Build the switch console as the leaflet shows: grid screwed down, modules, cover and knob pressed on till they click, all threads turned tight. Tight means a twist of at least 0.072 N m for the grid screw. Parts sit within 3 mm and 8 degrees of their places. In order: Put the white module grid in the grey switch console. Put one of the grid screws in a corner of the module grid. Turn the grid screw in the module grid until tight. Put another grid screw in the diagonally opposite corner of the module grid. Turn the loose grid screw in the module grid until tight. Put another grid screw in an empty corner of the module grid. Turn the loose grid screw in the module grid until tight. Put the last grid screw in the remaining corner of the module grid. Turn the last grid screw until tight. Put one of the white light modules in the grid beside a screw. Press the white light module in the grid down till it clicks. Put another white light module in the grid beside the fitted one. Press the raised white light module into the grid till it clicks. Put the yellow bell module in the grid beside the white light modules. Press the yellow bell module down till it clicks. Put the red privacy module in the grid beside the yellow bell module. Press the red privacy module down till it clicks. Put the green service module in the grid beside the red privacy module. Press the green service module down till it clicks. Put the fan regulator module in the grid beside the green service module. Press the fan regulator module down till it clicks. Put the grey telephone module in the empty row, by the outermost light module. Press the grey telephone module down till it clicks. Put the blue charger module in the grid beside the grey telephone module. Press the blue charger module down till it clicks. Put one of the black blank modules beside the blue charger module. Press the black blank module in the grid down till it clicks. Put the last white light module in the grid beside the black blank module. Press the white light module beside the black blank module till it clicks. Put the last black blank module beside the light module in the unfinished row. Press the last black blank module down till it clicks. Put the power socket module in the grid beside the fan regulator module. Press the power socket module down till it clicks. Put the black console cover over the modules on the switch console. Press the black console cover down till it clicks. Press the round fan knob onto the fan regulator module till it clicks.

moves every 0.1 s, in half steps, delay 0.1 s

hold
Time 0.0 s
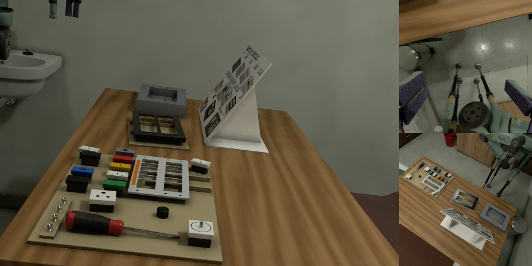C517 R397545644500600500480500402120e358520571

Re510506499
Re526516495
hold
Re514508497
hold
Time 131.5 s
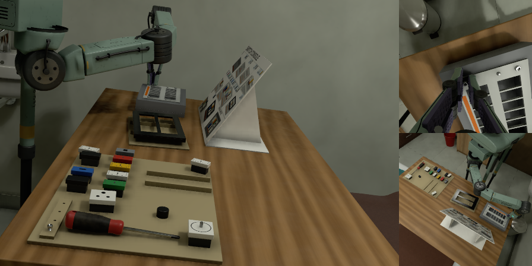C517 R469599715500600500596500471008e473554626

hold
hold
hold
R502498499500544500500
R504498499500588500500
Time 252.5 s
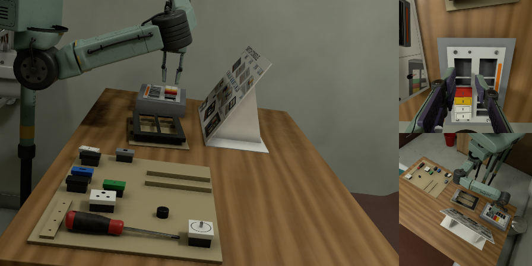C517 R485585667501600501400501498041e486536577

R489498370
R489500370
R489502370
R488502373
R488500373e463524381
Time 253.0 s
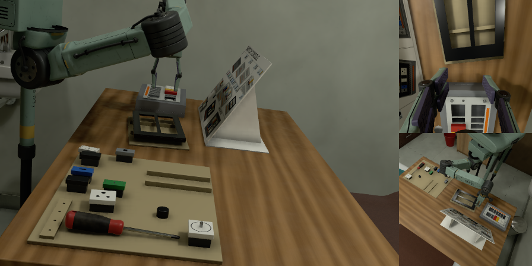C517 R482585633501600501400501498058e480537543

R488500373
R490502372
R489502370
R489500370e411512389
R489500370e397506396
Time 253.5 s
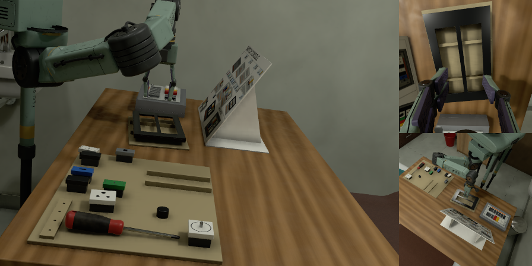C517 R479585600501600501400501498058e464544512

R490500372e383500405
R488500373e375500418
R489500370e363494429
R490500372e360492443
R491500374e367496459
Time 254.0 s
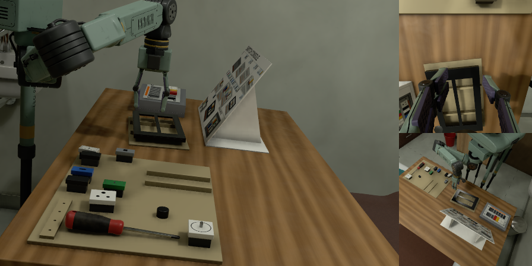C517 R476585567501600501400501497058e430544491

R489500370e366494472
R488500373498500501500e382504482
R490500372e385496493
R491500374e404502499
R489498370e410488510
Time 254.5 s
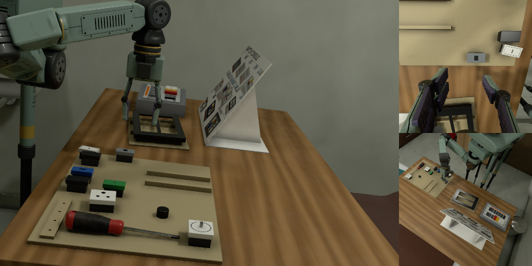C517 R473585533500600501400500497058e398544487

R487500371e425496509
R489500370e441502508
R491506374e449494511
R491512376e462492511
R490520391e477512501
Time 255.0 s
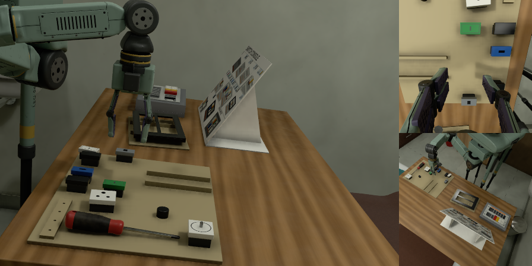C517 R470586500500600501400500497058e382543489

R493530405
R497542436
R499546460
R500538483
R500528494
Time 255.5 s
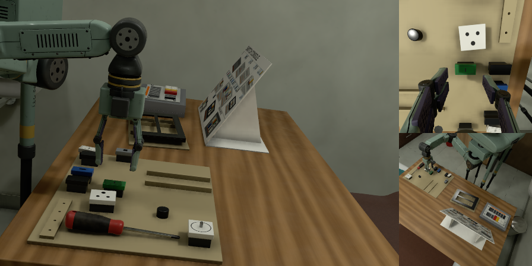C517 R469596485500600501400500498058e380550488

R500514500
hold
hold
R502510499
R502520499
R501524502
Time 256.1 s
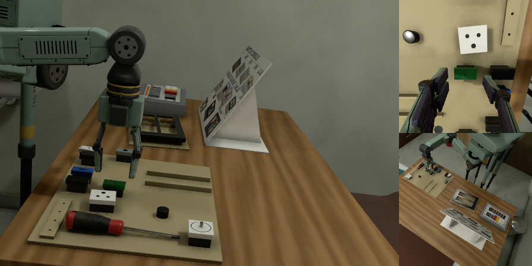C517 R469599484500600500400500498058e380552487

R501522502
R500520500
R499516498
hold
R500502500
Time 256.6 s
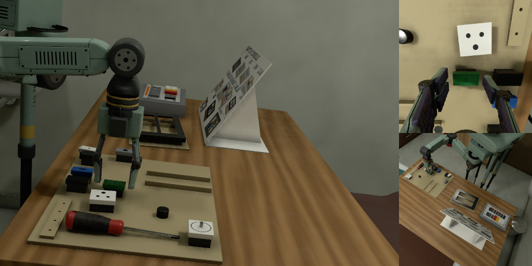C517 R469604484500600500400500498058e379554487

hold
R500500500500500500475
hold
hold
hold
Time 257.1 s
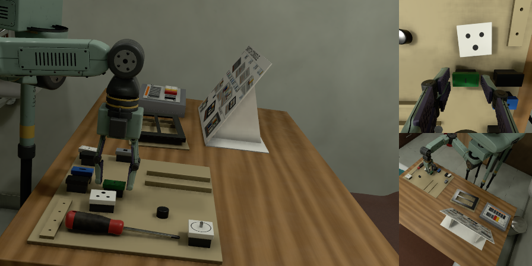C517 R469604484500600500400500498045e379554487

hold
hold
hold
hold
hold
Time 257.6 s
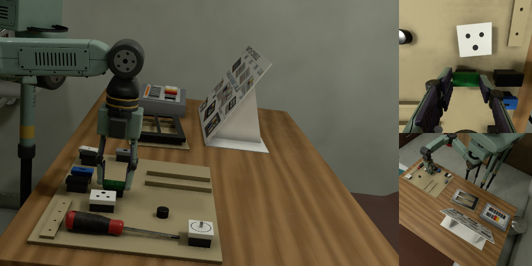C517 R469604484500600500400500498044e379554487

hold
R501480502
R501458502
R501432510
R503418527
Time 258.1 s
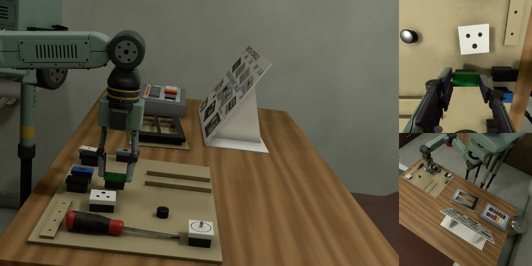C517 R469596485500600500400500498044e380550488

R507422563
R509438600
R511462623
R510482628e530462509
R511496631e539462508
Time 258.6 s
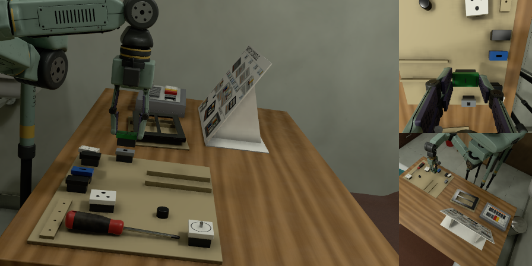C517 R472582514500600499400500498044e385539490

R512500633e549466506
R512502633e565476503
R512502633e582492497
R513502635e599496500
R513502631e609498505
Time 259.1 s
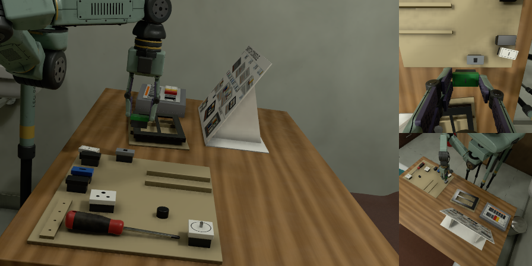C517 R475582545500600499400500498044e404533491

R513500631e625504512
R513500635e641514523
R512502633e641506540
R511502631e642508555
R511500631e639504571
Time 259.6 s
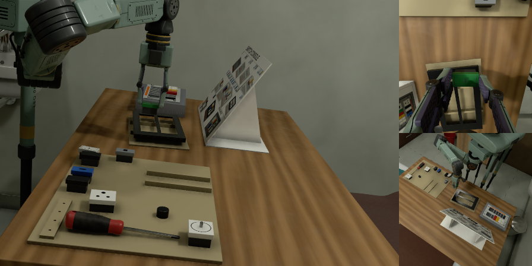C517 R478582580500600499400500498044e439533500

R513500631e629504585
R513500635e621500598
R512502633e609504606
R513500635e601508615
R513500635e591516623
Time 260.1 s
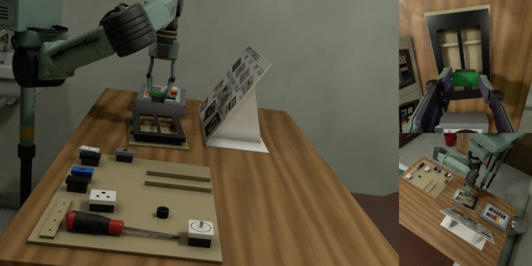C517 R481582614499600499400499497044e470534526

R514500633e570506624
R513502631
R513502631
R513500631e528498626
R514500633e530526631
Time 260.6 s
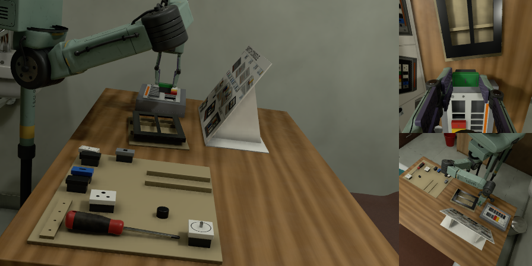C517 R484582649499600499400499497044e483533560

R513504629e521530628
R513512623
R512516608
R511524581
R509530558
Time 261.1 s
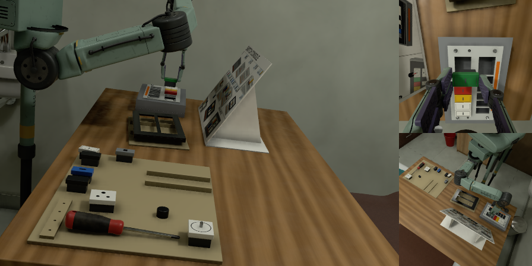C517 R486585678499600499400499497044e485538589

R507530533
R505524513
R503514501
R502506499
hold
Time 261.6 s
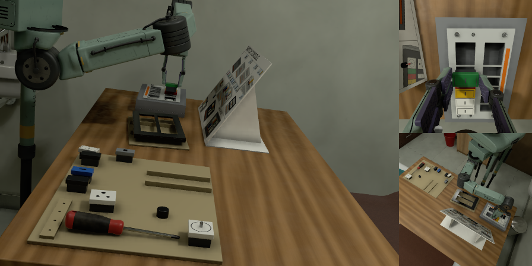C517 R487590682500600500400500498044e485541593

hold
R500510500
R500518500
R500520500
R500516500
R500514500
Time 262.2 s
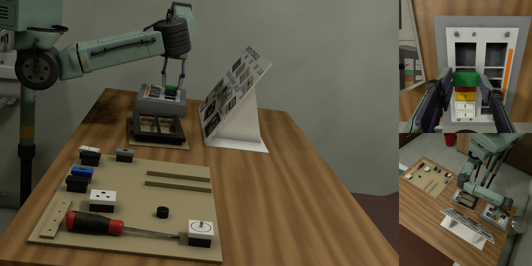C517 R487593682500600500400500498044e486542593

R502514499
R502514499
R500514500
R500512500
hold
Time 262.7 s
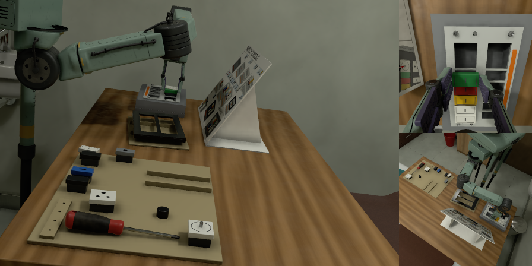C517 R487596682500600500400500498044e486544593

hold
R500502500500500500510
R500502500500500500507
hold
hold
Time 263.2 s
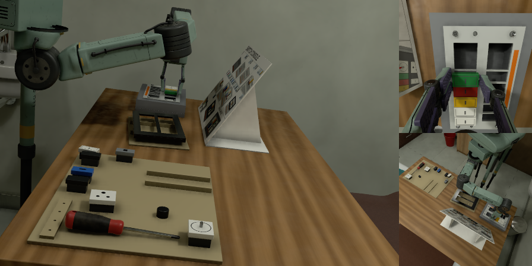C517 R487597682500600500400500498051e486544593

R500498500
R500490500
R500484500
R500484500
R500490500
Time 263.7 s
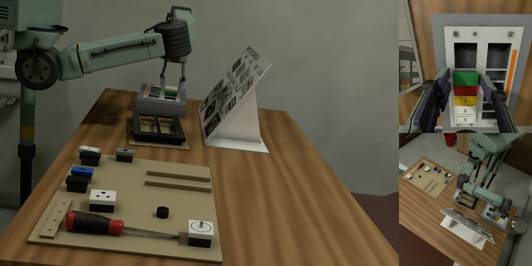C517 R487594682500600500400500498051e486543593

hold
hold
R500500500500500500469
hold
hold
